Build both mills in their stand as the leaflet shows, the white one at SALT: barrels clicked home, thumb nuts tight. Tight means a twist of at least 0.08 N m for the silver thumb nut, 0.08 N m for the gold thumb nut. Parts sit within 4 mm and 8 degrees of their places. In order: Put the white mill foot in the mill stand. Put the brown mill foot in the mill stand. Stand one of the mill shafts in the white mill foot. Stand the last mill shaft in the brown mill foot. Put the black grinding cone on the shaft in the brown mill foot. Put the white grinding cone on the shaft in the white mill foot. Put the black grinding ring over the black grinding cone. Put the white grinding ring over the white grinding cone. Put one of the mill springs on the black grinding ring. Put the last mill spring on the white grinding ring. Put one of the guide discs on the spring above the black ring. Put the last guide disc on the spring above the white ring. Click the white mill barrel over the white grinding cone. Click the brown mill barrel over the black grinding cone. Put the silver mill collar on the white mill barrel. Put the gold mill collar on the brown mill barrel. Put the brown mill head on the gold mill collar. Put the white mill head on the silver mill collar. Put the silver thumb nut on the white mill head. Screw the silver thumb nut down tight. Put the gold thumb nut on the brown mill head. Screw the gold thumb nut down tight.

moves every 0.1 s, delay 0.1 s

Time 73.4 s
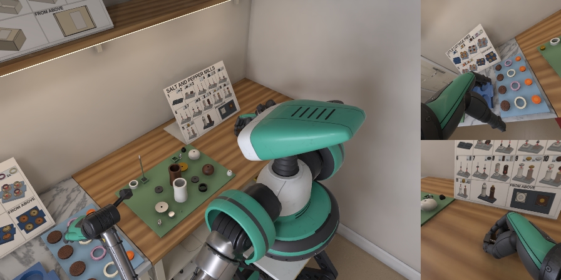C541 R532752558460579454424500565009t515528625i515561626m506544574r490540566l478539559e622685508 L412696368499600500588501453096t515512623i521394624m504394625r487393622l472396602e469713316

R499496500503500497500t502525491i504476489m500500497r500500497l501500497
R499494499508500493500t502516495i501484494m500500497r500500497l501500498
R498493498512500490500t503514496i502487495m500500497l500500498
R498492498513500489500t503516495i503485494m500500497r500500497l500500498
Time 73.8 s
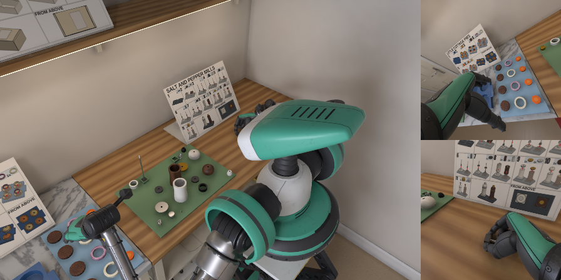C541 R532752558464583458424500565006t515530624i516559625m506544570r490540562l479539556e624684508 L412696369499600500588501453096t515512623i521394624m504394625r487393622l472396602e469713316

R498492498513500488500t503519493i503482492m500500497l500500498
R498493498514500488500t502516495i502484494m500500497r500501497l500501498
R497493498514500488500t502519494i503481493m500500497l500501498
R498495498514500488500t502518495i503483494m500500497r500501498
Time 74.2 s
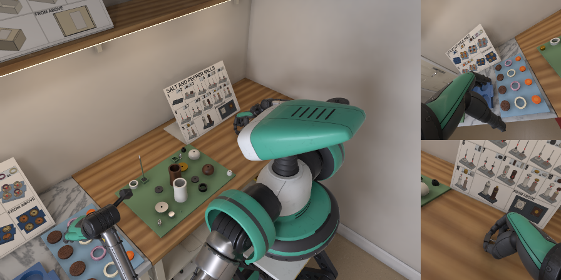C541 R532749558479595475424500565007t516530624i516559625m506544566r490540559l479540553e626681506 L412696368499600500588501453096t515512623i521394624m504394625r487393622l472396602e469713316

R498497498514500488500t502519494i503482493m500501498l500501499
R498499497514500488500t501514496i501486495m500501498r499501499l500501499
R497499497514499488500t502516495i502485494
R497500498514499487500r500501499
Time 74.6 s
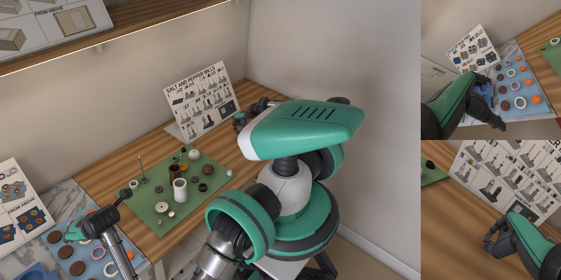C541 R531748558493599492425500566007t516530624i516559625m506545563r490541557l478541552e626681507 L412696368499600500588501453096t515512623i521394624m504394625r487393622l472396602e469713316

R497500498514500487500t502514496i503486495r500501499
R497500497514500488500t502516495i503485494
R498500497514500488500t501514496i502486495
R498501497514500488500r500501500
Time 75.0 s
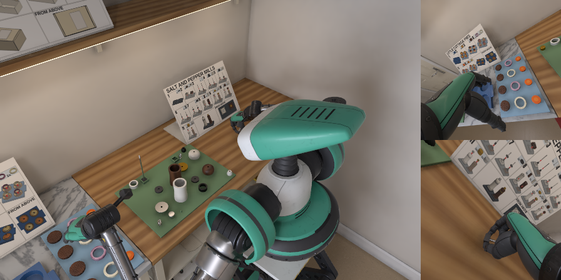C541 R531748557513598515424500565007t516530624i517559625m506545562r490542556l478542551e622682509 L412696368499600500588501453096t515512623i521394624m504394625r487393622l472396602e469713316

R498501497514500488500
R498501497514500488500t502516495i502485494
R498501498514500488500
R498501497513500488500t501514496i502486495
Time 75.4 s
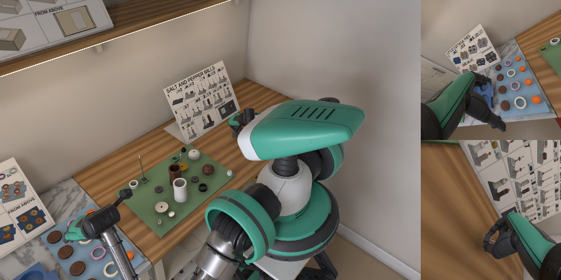C541 R531748557529589534425500566007t516530624i516559625m506545562r490543556l478542551e617684511 L412696368499600500588501453096t515512623i521394624m504394625r487393622l472396602e469713316

R498502497513500488500e482505506
R498502498514500488500
R498502498514500488500
R498503498514500487500
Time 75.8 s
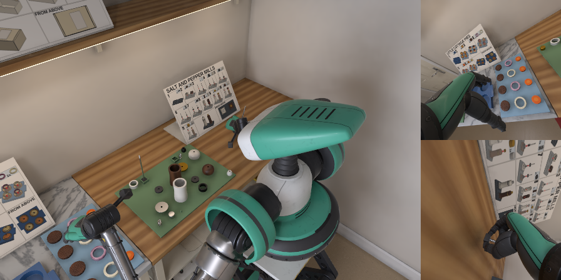C541 R531748557543575551425500566007t516530624i516559625m506545562r490543556l478542551e610686513 L412696368499600500588501453096t515512623i521394624m504394625r487393622l472396602e469713316

R498502498513500488500
R499501498508500493500t502516495i503484494
R500500499t501514496i502486495
hold
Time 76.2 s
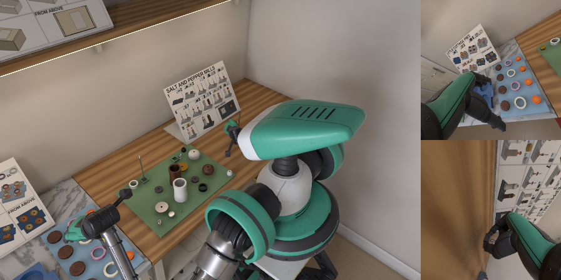C541 R530749556553558562425500566007t516530624i516559625m506545562r490543556l478542551e603690515 L412696368499600500588501453096t515512623i521394624m504394625r487393622l472396602e469713316

hold
R500505500
R500511500
R500511500
